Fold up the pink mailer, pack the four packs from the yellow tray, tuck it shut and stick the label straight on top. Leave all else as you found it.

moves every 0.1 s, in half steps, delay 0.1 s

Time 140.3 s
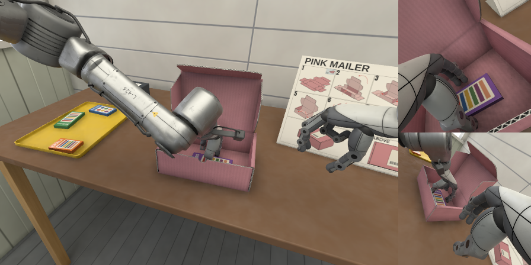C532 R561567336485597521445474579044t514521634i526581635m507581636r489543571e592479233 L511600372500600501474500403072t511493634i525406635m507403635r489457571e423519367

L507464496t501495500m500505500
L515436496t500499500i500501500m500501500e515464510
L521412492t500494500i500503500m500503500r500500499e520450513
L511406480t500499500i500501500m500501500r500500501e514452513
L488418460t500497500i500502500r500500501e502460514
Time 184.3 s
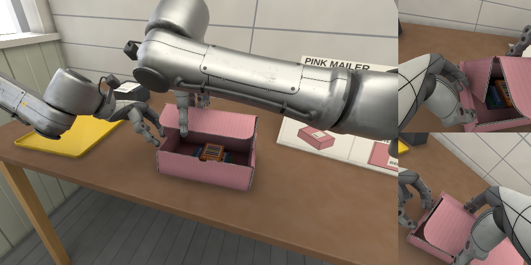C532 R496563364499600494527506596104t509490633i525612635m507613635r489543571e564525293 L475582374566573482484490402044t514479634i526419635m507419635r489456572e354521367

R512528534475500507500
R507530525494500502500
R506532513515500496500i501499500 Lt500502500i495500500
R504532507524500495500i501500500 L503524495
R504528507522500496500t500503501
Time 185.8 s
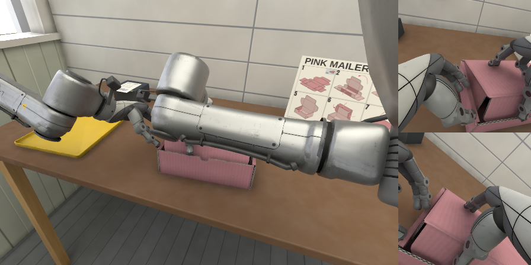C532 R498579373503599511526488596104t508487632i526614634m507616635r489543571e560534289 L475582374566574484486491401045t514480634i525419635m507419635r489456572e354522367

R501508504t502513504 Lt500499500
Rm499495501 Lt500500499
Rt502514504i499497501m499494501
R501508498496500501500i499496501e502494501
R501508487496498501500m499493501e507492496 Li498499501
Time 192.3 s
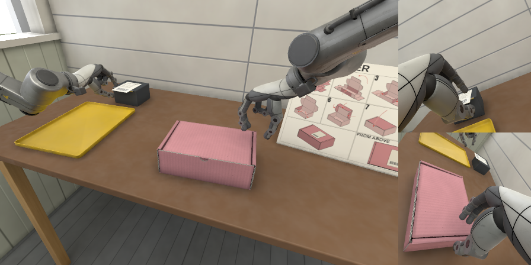C532 R539571369499600504428497569044t514520634i525581636m507581635r489543571e582468284 L424572436537572559487567427012t515470634i516430635m507453580r489456571e332509361

R561490516494456500500e498566513 L467510568532496512500
R556492515494458500500 L471518565530496510500i500498500
R536494510496472499500 L479530550521496507500m500500499e543532513
L490542532511498503500
L499544519505498503500
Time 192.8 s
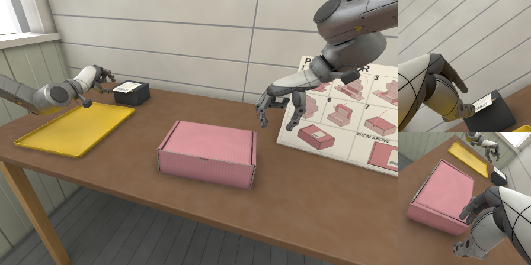C532 R553569373500600501408499540045t513520634i525581636m507582635r489544572e581481287 L416576454529557577482582446013t515470635i516429635m507453581r489456571e340516363

L503542512
L504526505
hold
hold
hold
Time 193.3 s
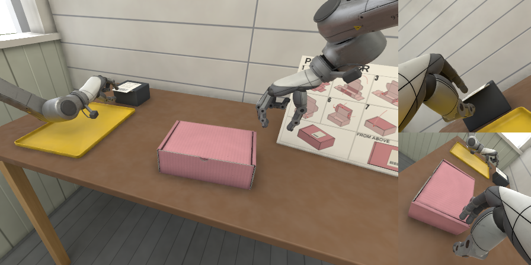C532 R553569373500600500408500539045t513520634i525581636m507582635r489544572e581481287 L417585457528556578482583448013t515470635i516429635m507453580r489456571e346523363

L499498498
L499498498
hold
R501498496
hold
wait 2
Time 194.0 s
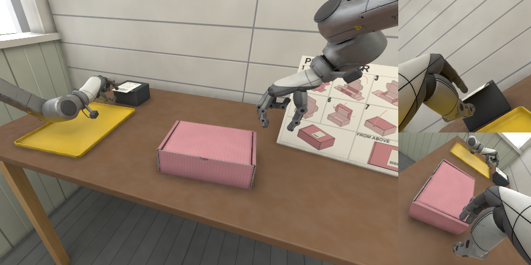C532 R553569373500600500408500540045t513520634i525581636m507582635r489544572e581481287 L416585457527556578482583447013t515470635i516429635m507453580r489456571e346523363

L505498511
L509500524
L510500526
R499498498 L509498524
L509496523
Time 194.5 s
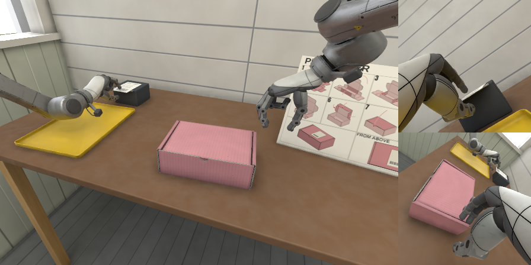C532 R553569373500600500408500539045t513520634i525581636m507582635r489544572e581481287 L418585462528556578481583447013t515470635i516429635m507453580r489456571e350524365

L508496521
L505496511
hold
hold
Lt501496499i500501500
L499498498t501493499i500504500
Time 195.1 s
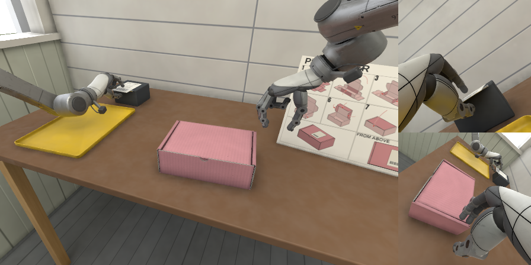C532 R553569373500600500408500539045t513520634i525581636m507582635r489544572e581481287 L420585466527556578482583447013t515470635i516429635m507453580r489456571e354524366

Lt501494500i500504500
Li500504500
Lt500497500i500505500
Lt501495500
Li501505500
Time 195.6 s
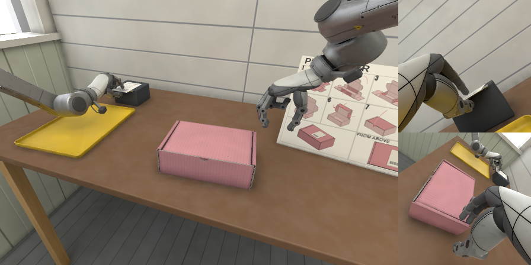C532 R553569373500600500408500540045t513520634i525581636m507582635r489544572e581481287 L420585466527556578482583447003t516463634i517435636m507453580r489456571e354524366

Lt501496500i501505500
Lt501496500i501505500
Lt501496500i501505500
Lt501495500i500500499
Lt500495498i500506498
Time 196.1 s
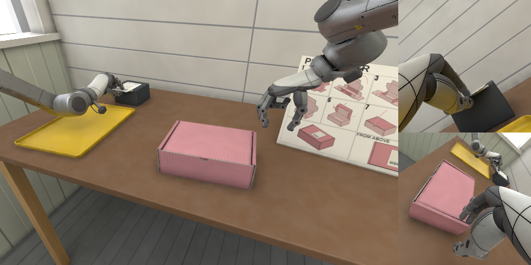C532 R553569373500600500408500539045t513520634i525581636m507582635r489544572e581481287 L420585466527556578482583447000t517458635i518439636m507453580r489456571e354524366

Lt501490496i502512496m500500497r500500497
Lt501488495i503517494
Lt501489495m500500496r500500497
Lt500489496m500500497r500500497
L501500496t500490496i502514494m500500497r500500497
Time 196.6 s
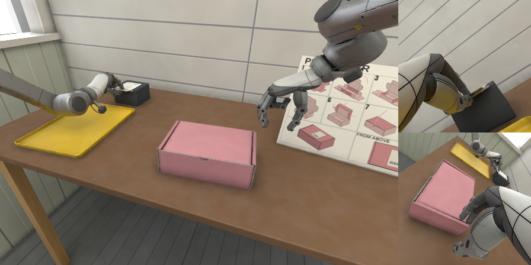C532 R553569373500600500408500539045t513520634i525581636m507582635r489544572e581481287 L420585467527555579482583448000t518455633i518441636m507453576r489456568e354524366

L500492494t500490496m500500497r500500497
L497484490t500490496m500500497r500499497
L497476488t500490497m500500497r500499497
L496468485t500490497m500500497r500499497e487478506
L496456487t500491497m500500497
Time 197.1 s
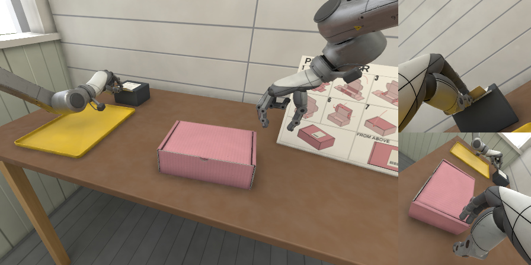C532 R553569373500600500408500539045t513520634i525581636m507582635r489544572e581481287 L419581465527556578482583447000t518454633i519443635m507453571r489455563e351522366

L499448488t500491496m500499497r500499498
L497446490t500491496
L495444491t500490496r500499499
L497446488t500490497
L497452488t500490497
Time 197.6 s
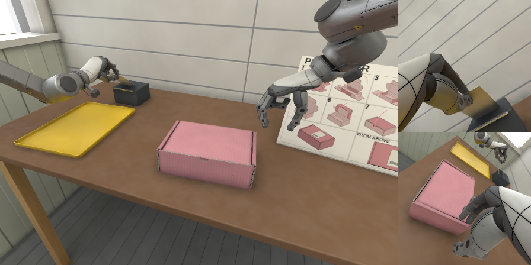C532 R553569373500600500408500539045t513520634i525581636m507582635r489544572e581481287 L418568463527556578482583447000t518454633i519443635m507451568r489454560e343513366

L498470492t500490497
Lt500490496
L501498498t500490496
Lt500490496
L498498492t500490496
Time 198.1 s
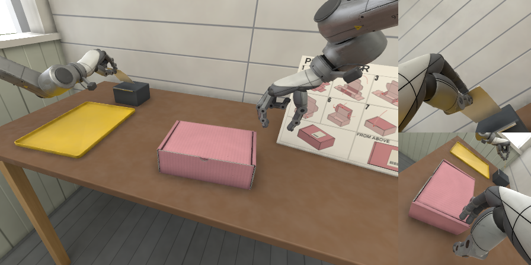C532 R553569373500600500408500539045t513520634i525581636m507582635r489544572e581481287 L418563462527556578482583447000t518454633i519443635m507451568r489454560e340510365

L494496471t500490496e493498498
L489494447502498499500t500490496e478494490
L483492426t500490496e467496480
L480492414504498499500t500490496e461496474
L478492409504498499500t500490497e463498473
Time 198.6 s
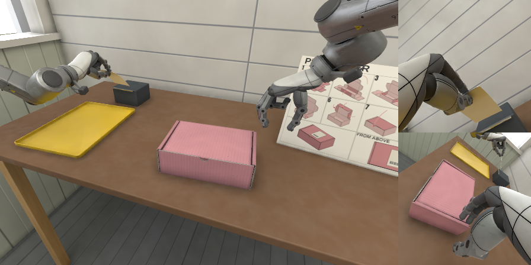C532 R553569373500600500408500539045t513520634i525581636m507582635r489544572e581481287 L415562449527555579482583448000t518454633i519443635m507451568r489454560e334508362

L479494406504498499500t500490497e465500473
L482494407504498499500t500490496e468500474
L486494406504498499500t500490496e474504476
L496494406502496499500t500490496e481512478
L508494406502496499500t500490496e491520484
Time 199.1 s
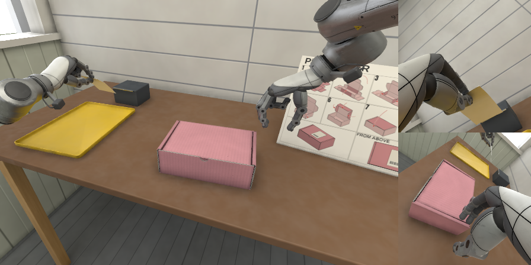C532 R553569373500600500408500539045t513520634i525581636m507582635r489544572e581481287 L410560426525553581484585450000t518454633i519443635m507451568r489454560e324507354

L528494411504498499500t500490496e506532492
L548496420504498499500t500490496e523548500
L566498433t500490497e540560507
L578498444502498499500t500490497e554564514
L585498455504498499500t500490496e568564518
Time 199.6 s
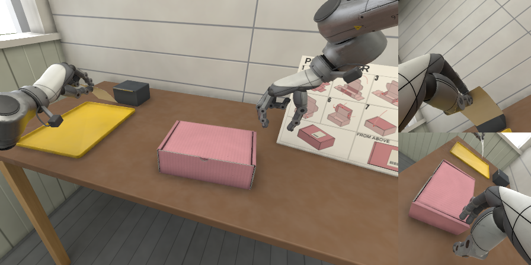C532 R553569373500600500408500539045t513520634i525581636m507582635r489544572e581482287 L422559403523551583486586451000t518454633i519443635m507451568r489454560e326517352

L587498463t500490496e574562518
L590498466t500490496e579560515
L588498466t500490496e582556512
L589498468501500498500t500490496e588552510
L589498468501498498500t500490496e591548507
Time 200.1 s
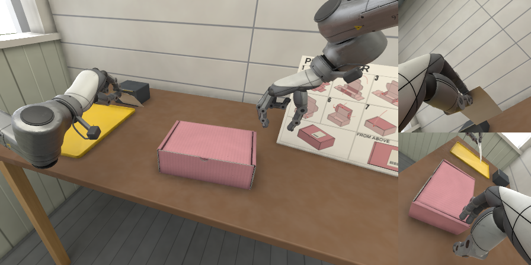C532 R553569373500600500408500539045t513520634i525581636m507582635r489544572e581481287 L446559393523550584487587452000t518454633i519443635m507451568r489454560e346534356

L589498468t500490497e592544503
L588498466502500499500t500490497i501512496e593538498
L586498467t500490496e594534496
L586498467500500500500t500490496e593530492
L589498468500500500500t500489496e589538477
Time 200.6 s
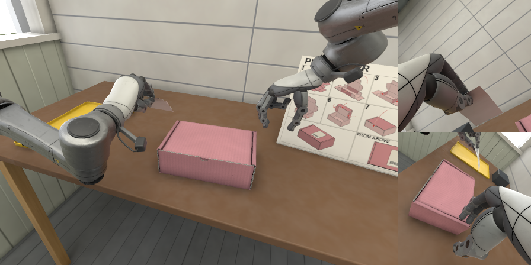C532 R553569373500600500408500539045t513520634i525581636m507582635r489544572e581481287 L471559385522548585488588453000t518455633i518443635m507452568r489454560e372546356

L589498468502500499500t500489496e587540463
L586500467502500499500t500489496e588530466
L584498467t500489496e590516474
L585498469500500500500t500489496e588508475
L583498470t500489496e588502473
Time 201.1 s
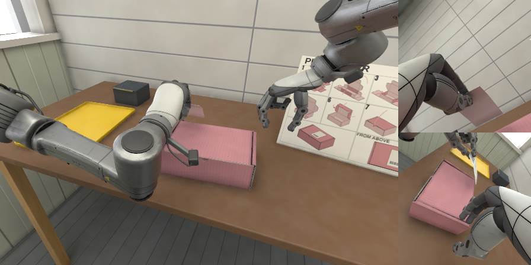C532 R553569373500600500408500539045t513520634i525581636m507582635r489544572e581481287 L496559376521547586489588454000t518455633i518443635m507452568r489454560e397554348

L577498472501500498500t500489496e582498472
L568498474t500489496e572496475
L539498483t500489496
L510498493t500489496
Lt500489496
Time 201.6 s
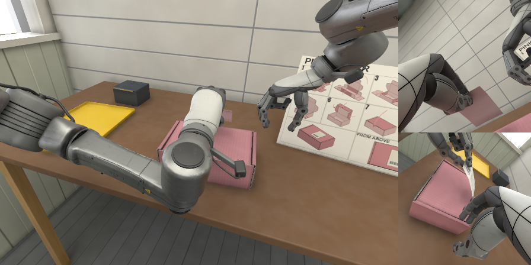C532 R553569373500600500408500539045t513520634i525581636m507582635r489544572e581481287 L513559370520546586490589455000t518455633i518443635m507452568r489454560e416554341

Lt500489496
Lt500489496
Lt500489496
L496498499t500489496
L494498500t500489496i502511495
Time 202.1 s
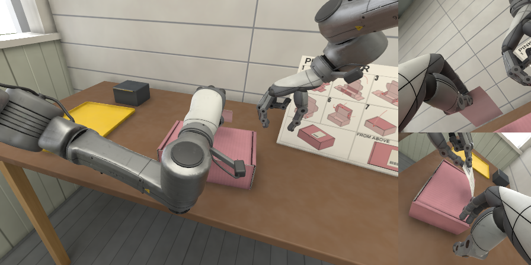C532 R553569373500600500408500539045t513520634i525581636m507582635r489544572e581481287 L513559370521547586490588455000t518455633i518443635m507452568r489454560e416554341

Lt500489496
Lt500489496
Lt500489496
Lt500489496
R486498502500498500500 L497508497t500489496
R465500508500496500500 L499524496t500489496
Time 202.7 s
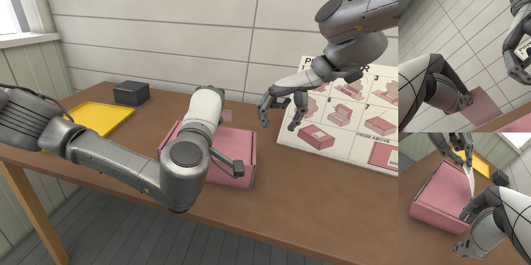C532 R553569373500600500408500539045t513520634i525581636m507582635r489544572e581481287 L512559371521547586490588455000t518455633i518443635m507452568r489454560e416554342

R442502515500494500500 L498536494t500489496
R427502521499490498500 L497538490t500489496
R419502523499490498500e471504546 L496536487t499489496
R417502522502490499500e471502544 L494532481t499489496
R419502521502490499500e468510547 L494530479t499489496
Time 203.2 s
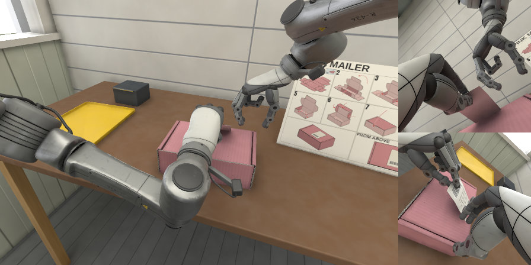C532 R536570378500600499405501532045t513520634i525581636m507582635r489544572e577482295 L512569368521546586490589455000t518455633i518443635m507451568r489454560e416557337

R419502521500490500500e464510548 L494532479t499489496e502508487
R424502520500490500500e465510543 L494526485t499489496e501504489
R436502516500492500500e469512536 Lt499489496
R457502510500494500500e476508526 Lt499489496
R480498504e489508512 Lt499489496
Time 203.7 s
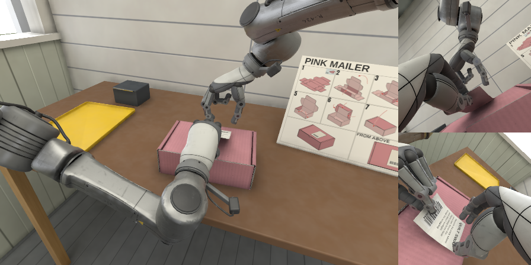C532 R517572383501600499403501524045t513520634i525581636m507582635r489544572e568484306 L512575365521546586490589455000t518455633i518443635m507452568r489454560e416559334

R494498500502500501500e497506503 Lt499489496
Re498504501 Lt499489496
Lt499489496
Lt499489496
Lt499489496
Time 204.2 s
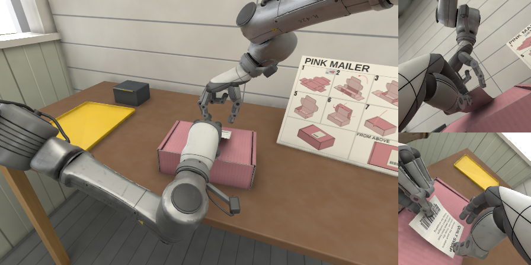C532 R516572384500600500403500523045t513520634i525581636m507582635r489544572e567483307 L512575365521547586490589455000t518455633i518443635m507451568r489454560e416558334

Lt499489496
R496496499 Lt499489496
Lt499489496
L498498499t499489496
Lt499489496
Lt499489496
R498500499 Lt499489496
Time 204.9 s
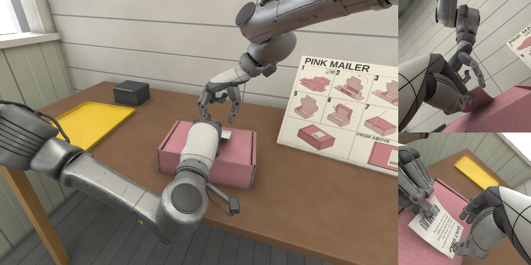C532 R515572384500600500403500523045t513520634i525581636m507582635r489544572e567484307 L512575365521547586490588455000t518455633i518443635m507451568r489454560e416558334

R498516499 Lt499489496
R498530499 Lt499489496
R498536499 Lt499489496
R498534499 Lt499489496
R497530497 Lt498489496
